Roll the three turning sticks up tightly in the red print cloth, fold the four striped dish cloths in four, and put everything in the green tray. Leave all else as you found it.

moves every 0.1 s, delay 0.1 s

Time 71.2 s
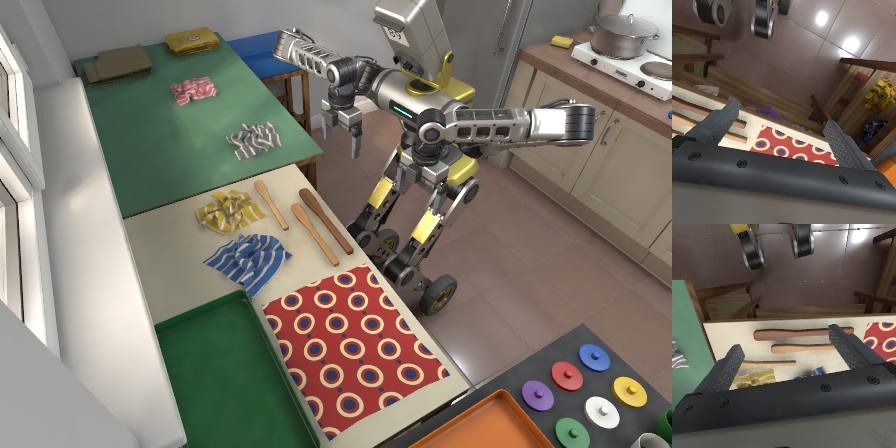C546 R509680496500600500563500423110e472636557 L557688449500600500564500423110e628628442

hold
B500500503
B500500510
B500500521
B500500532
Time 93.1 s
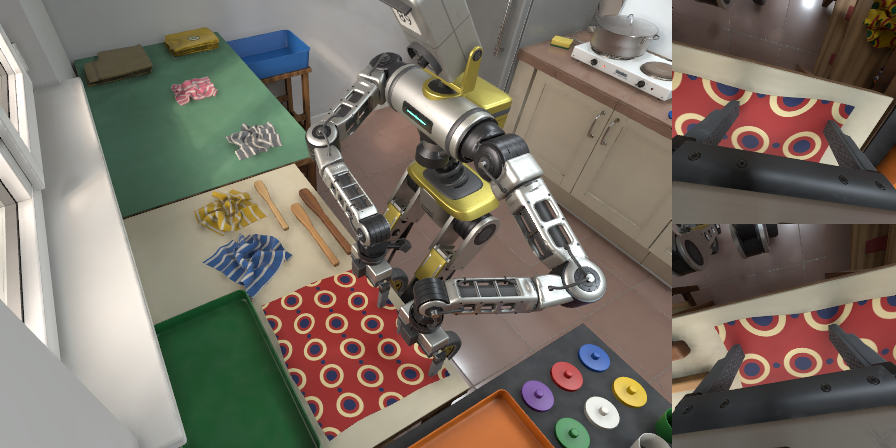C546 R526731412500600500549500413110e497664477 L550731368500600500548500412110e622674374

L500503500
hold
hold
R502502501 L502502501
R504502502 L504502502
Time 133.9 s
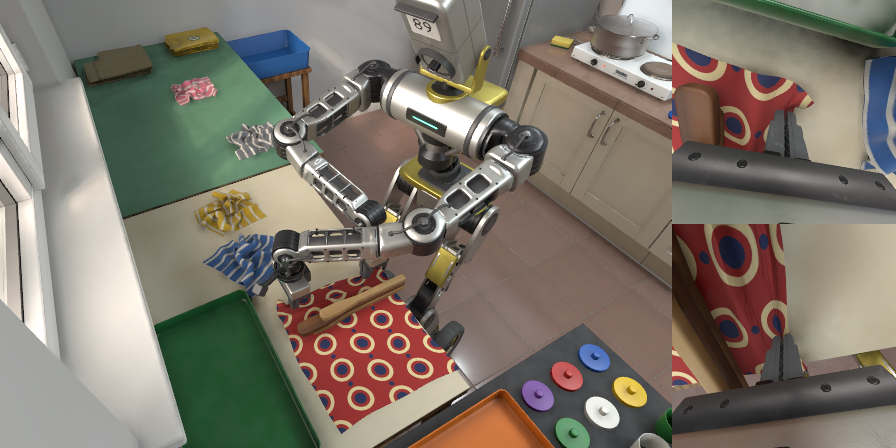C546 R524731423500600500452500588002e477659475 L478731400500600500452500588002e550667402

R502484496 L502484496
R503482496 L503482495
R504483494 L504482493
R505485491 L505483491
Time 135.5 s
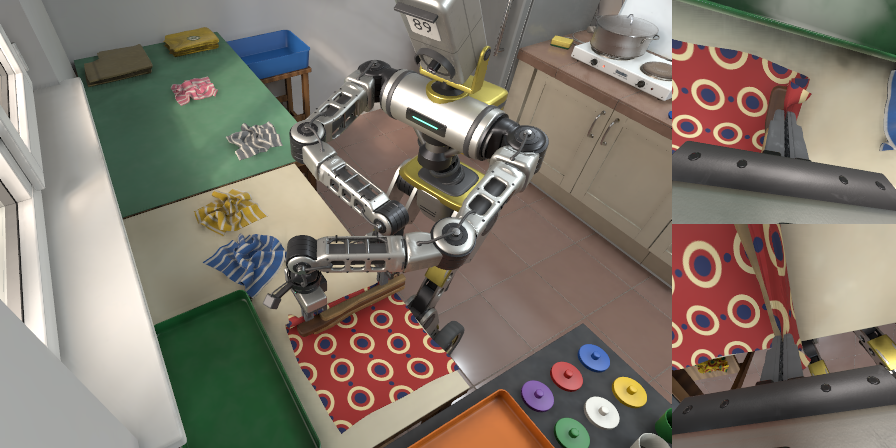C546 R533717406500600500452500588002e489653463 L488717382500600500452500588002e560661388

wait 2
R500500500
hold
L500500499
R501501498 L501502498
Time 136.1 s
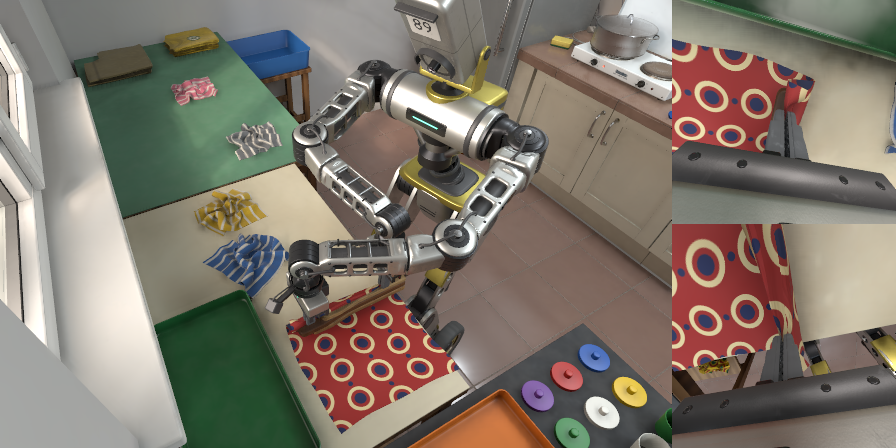C546 R534718406500600500452500588002e490654462 L489718381500600500452500588002e561661387

R502502496 L502503496
R503503496 L503504495
R502503496 L502504496
L501503497
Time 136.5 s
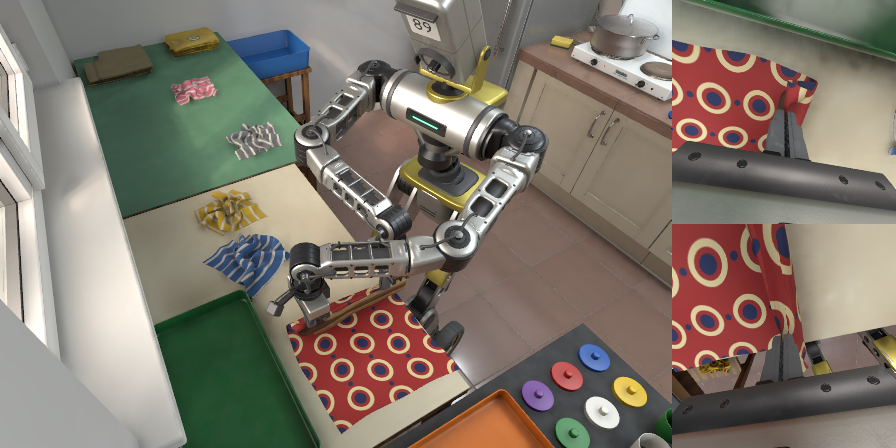C546 R534718404500600500452500588002e491654461 L490719379500600500452500588002e562662387

hold
hold
hold
R501501499 L501501499
R502501498500500500512 L502502498500500500511
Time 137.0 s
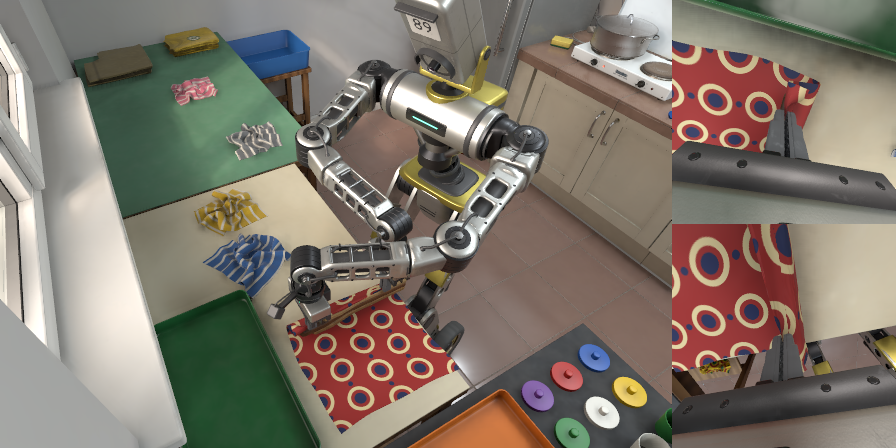C546 R534719404500600500452500588002e492654461 L490720379500600500452500588002e562662387

R504501495e506497496 L503502495
R505500492500500500506 L504502492500500500507
R505500490 L505501491
R504501491500500500504 L505501491500500500504
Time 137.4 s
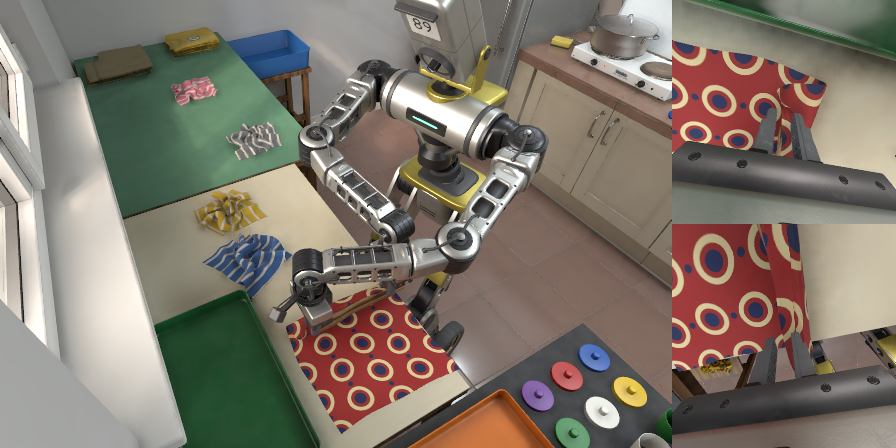C546 R536719401500600500452500588020e495654459 L491720376500600500452500588020e563662386

R504502492 L505502492
R505502492 L505502492
R505502492 L504502492
R504502493 L504501493
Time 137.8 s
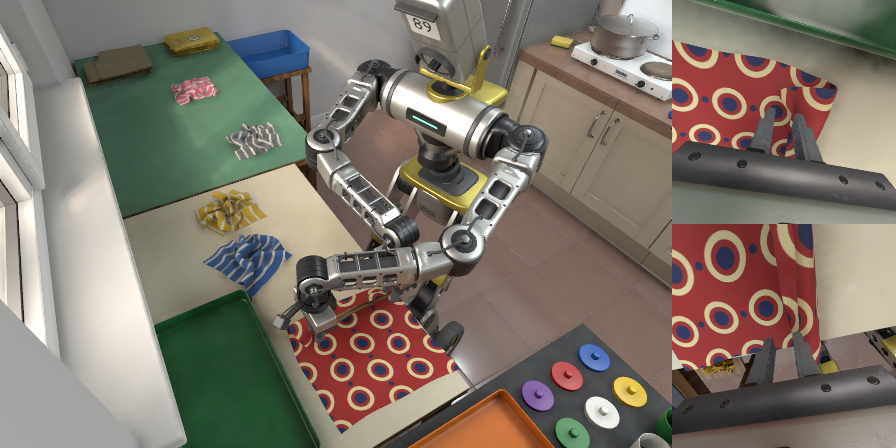C546 R538719398500600500452500588024e499655457 L493721373500600500452500588024e565662385

R503498494 L503497494
R502493495 L502492496
R502486497 L501485497
R501481499 L501481499
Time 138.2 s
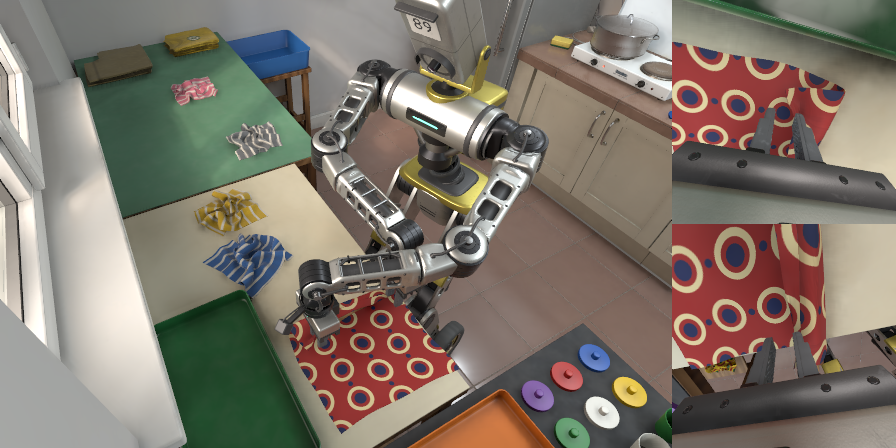C546 R539718395500600500452500588024e501653456 L494719371500600500452500588024e566661384

R501479500 L501479499
R500480500 L500481500
R500487500 L500488500
hold
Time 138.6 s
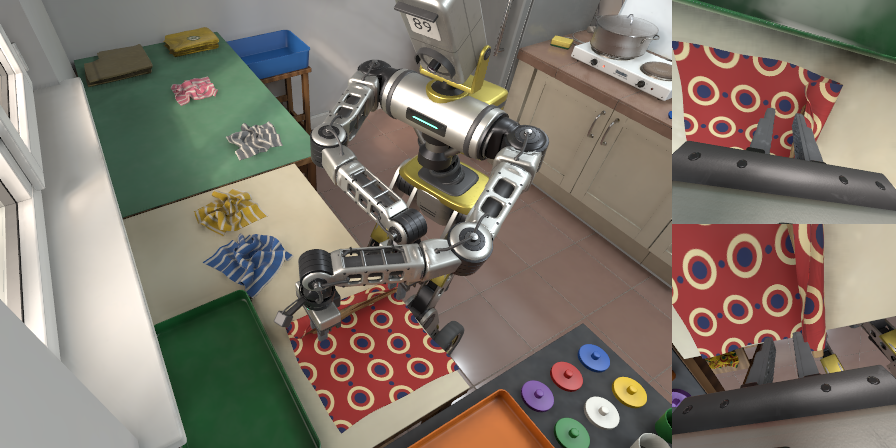C546 R540709395500600500452500588024e500650456 L495711370500600500452500588024e566658383

hold
L500500500
R499500500500501500503 L500500500500499500505
R496499504500507500500 L501498500500494500500
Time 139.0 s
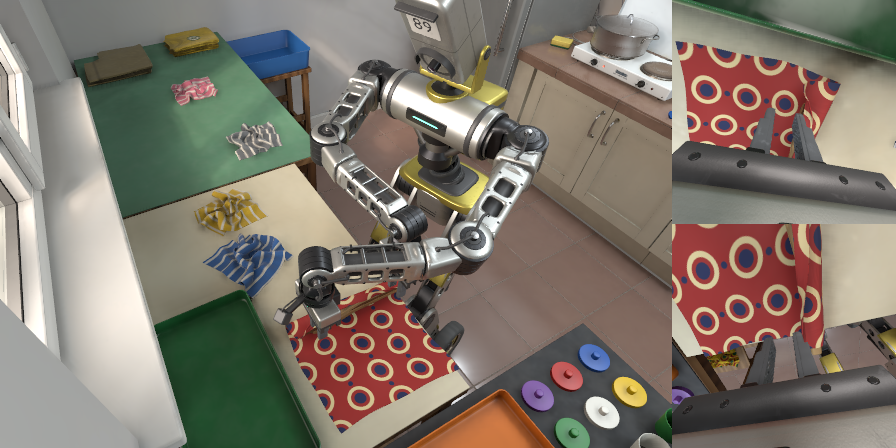C546 R539709395500600500453500588025e500650456 L495710370500600500452500588029e566657383

R491497509500515500505 L502497501500488500506
R483494516500519500500e476493513 L504494501500486500500
R477492523500519500503 L506491501500486500505
R471491529500519500500 L508489501500486500500
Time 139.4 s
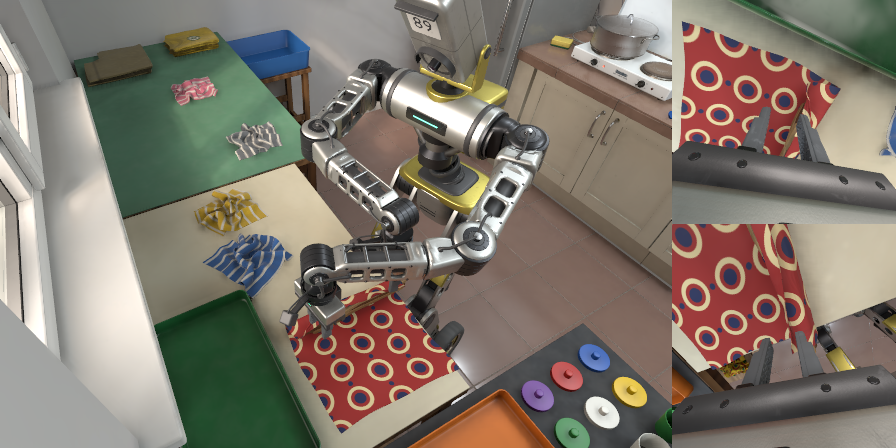C546 R533706402500600500475500597033e491647461 L496708370500600500436500577040e568656381

R467490532500519500504 L509489502500486499505
R464490535501519500500 L509488502500486499500
R464491536501519500503e464493535 L509488502500486500505
R465493535501519500500e468492536 L510490502500486500500e510497493
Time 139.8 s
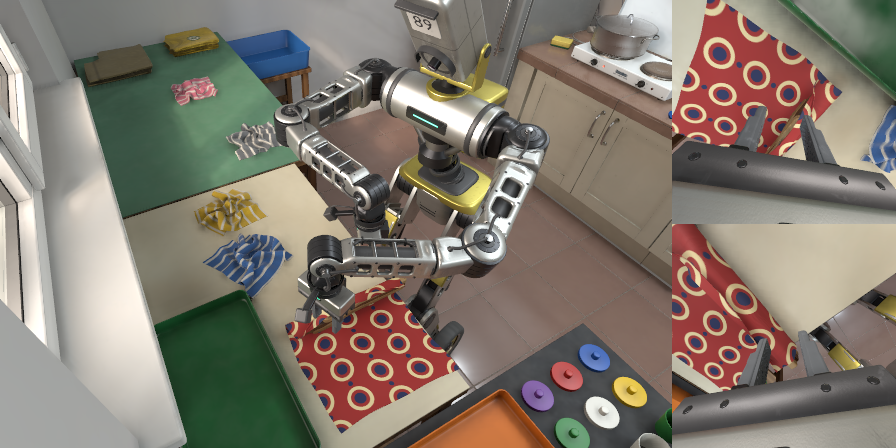C546 R518702416500600500504500600040e475645474 L500703371500600500421500562050e572656379

R467494533501518500500 L509492501500485500504e509496494
R468496533501518500500 L508494501500484500500e509496495
R468498533500517500500 L508496501500484500505e508499496
R466499535500516500500 L509497501500484500500
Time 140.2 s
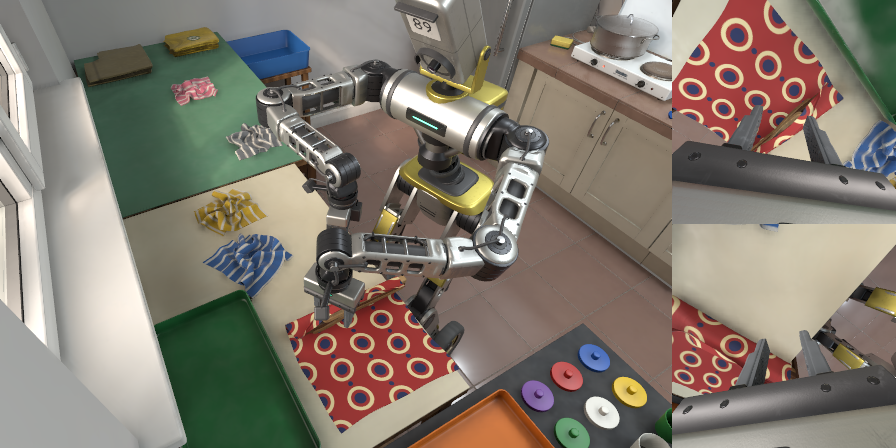C546 R505701431500600500530500595040e464644491 L504700372500600499409500542059e576655377

R465499537500516500500 L509497501500484500504
R464499538501517500500 L510497501500484500500
R463499539501517500500 L510496500500483500504
R464499538501516500500 L510497500501483500500
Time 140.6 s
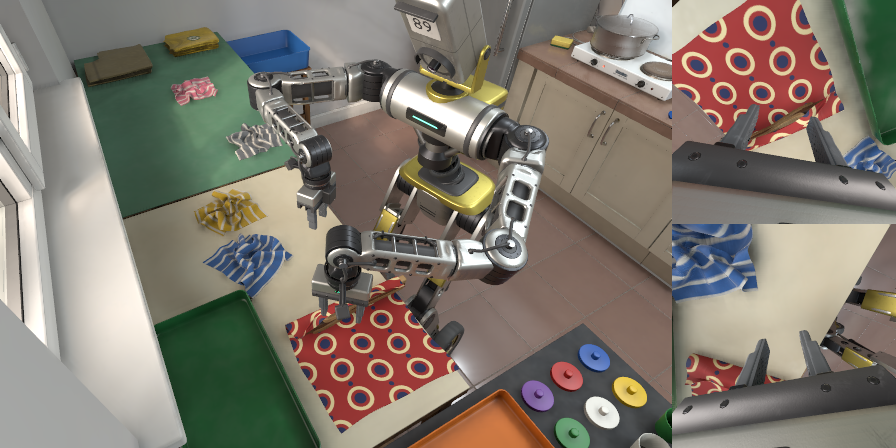C546 R489700447500600500553500585040e458644512 L508699372500600499402500519067e580655375

R465499537500516500500 L509498501501484499505
R468500535500516500500e500498547 L508498501500484499500
R470500532501517500500e502498542 L508498500500483500504
R475499527501517500500e504498533 L507498500500483500500
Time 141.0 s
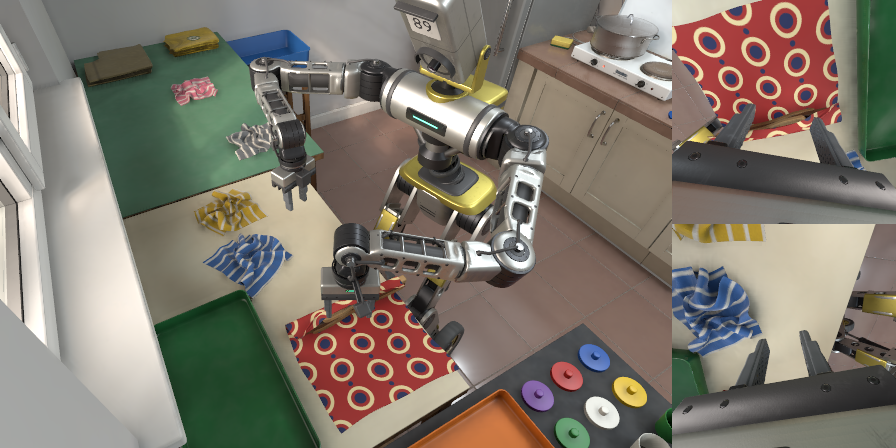C546 R475700462500600500572500570040e458644533 L512697372500600500400500494076e583656374

R479499522500516500500 L506499500500484500504
R485500516500516500500 L504499500500484500500
R490500510501516500500 L502499500500485500500
R495500504501510501500 L501500500500490500500
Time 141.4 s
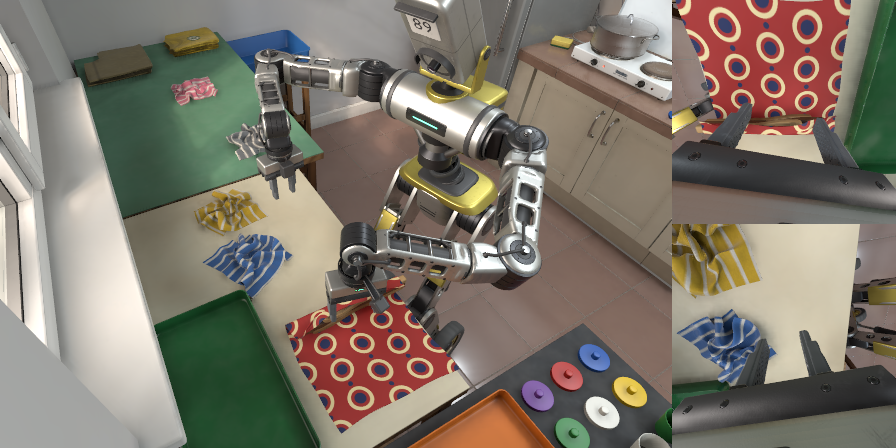C546 R469700470500600500586500551040e459644541 L514697372500600500404500471080e584657373

L500500500
R500500500500500500500
hold
B499500500
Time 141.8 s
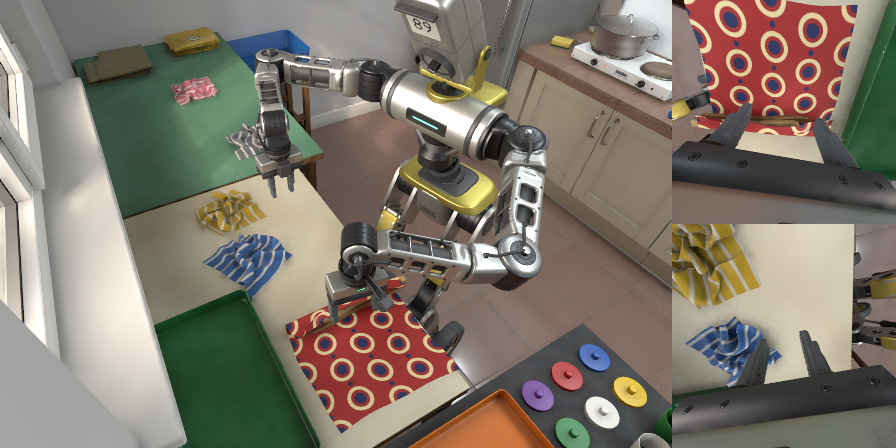C546 R468700470500600500588500548040e459644542 L514697372500600500406500467080e584657373

B492500500
B478500500
B463500500
R502499502 B451500500
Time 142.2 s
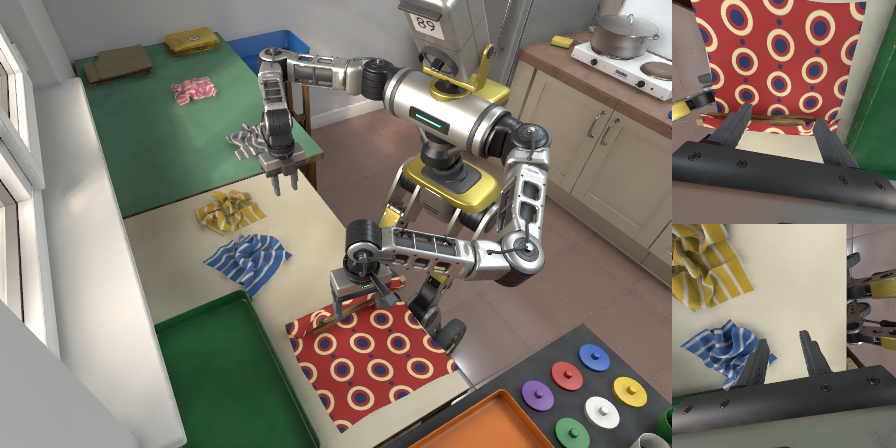C546 R474700476500600500588500548040e465644547 L519697378500600500405500467080e590657379

B443500500
B441500499
B445500499
B453500500
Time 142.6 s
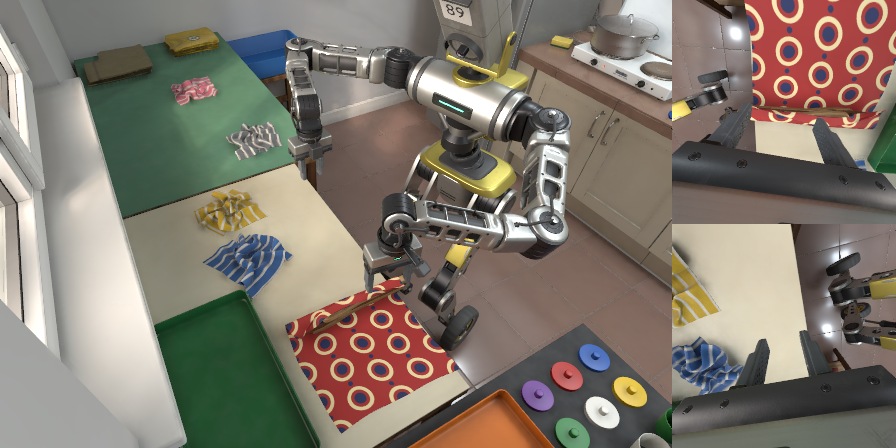C546 R492700493500600500588500548040e483644564 L537697395500600500405500468080e608657396

B465500500
B480500500
hold
hold
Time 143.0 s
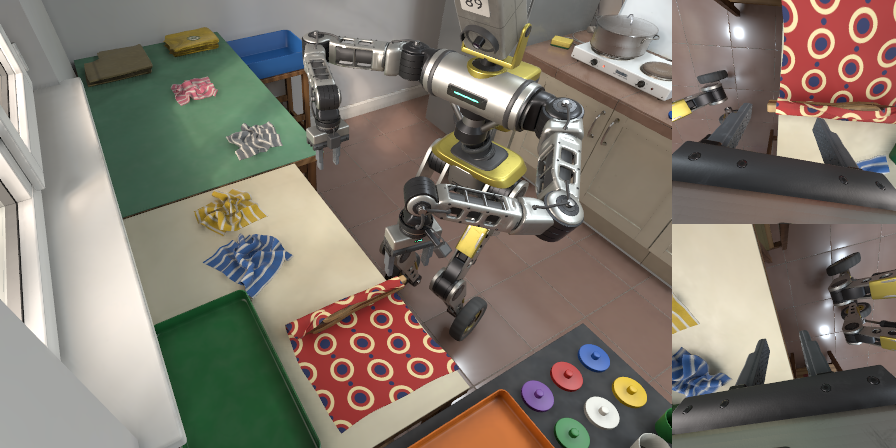C546 R500700500500600500588500548040e491644572 L545697402500600500405500468080e615657403

hold
hold
hold
hold
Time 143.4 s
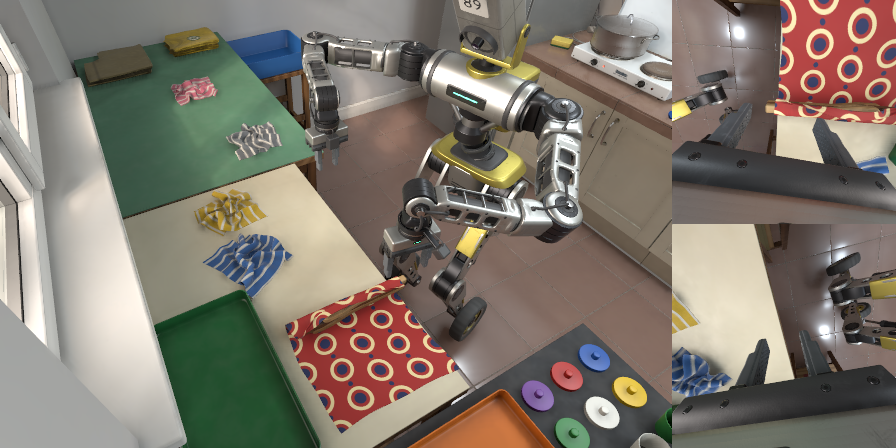C546 R499700499500600500588500548040e490644571 L544697401500600500405500468080e615657402

L500500501497507502500
L501501502493513505500
L503502502491516506500
L504502503492516506500
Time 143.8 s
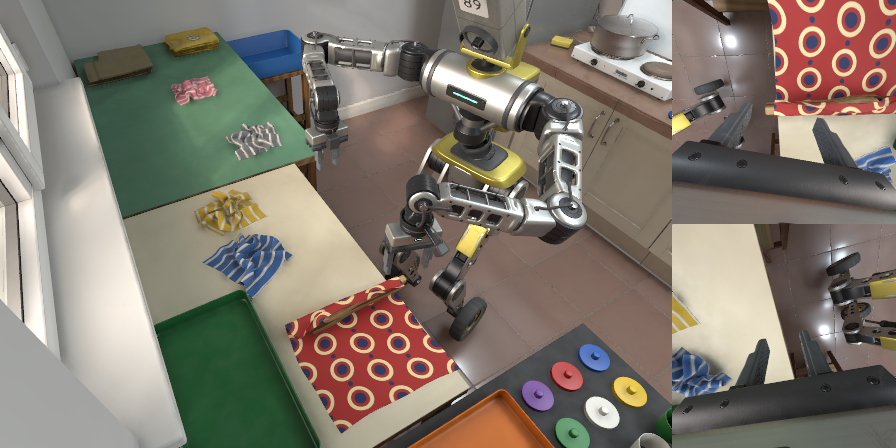C546 R499700500500600500588500548040e490644571 L545697402493599492402492483080e619657401

L504503505492516506500
L504503506492516506500
L505503507492516506500
L506504507492516506500
